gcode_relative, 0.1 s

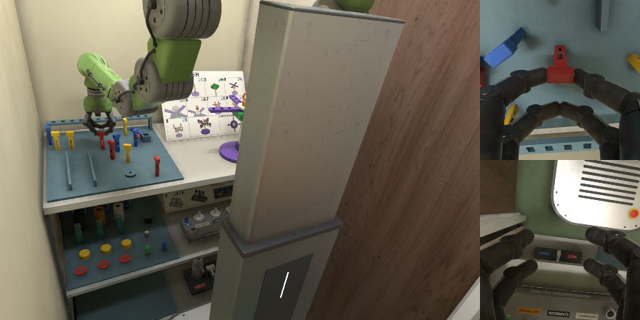R 215 -185 665, -21 0 -98, -17 99 3, 50, tips 18 -33 147, 18 33 147, -18 33 147, -18 -33 147. L 626 317 927, 17 -3 -99, 15 99 0, 19, tips 18 18 146, 18 -18 146, -18 -5 141, -18 5 141. Base. Camera -535 403 1469, 74 -46 -49, -46 -88 13

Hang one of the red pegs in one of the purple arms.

T1 G91 G1 X0.0 Y0.0 Z0.0 A0.0 B0.0 C0.0 S50.2
T2 G91 G1 X-0.2 Y-0.6 Z5.5 A0.0 B0.0 C0.0 S4.2
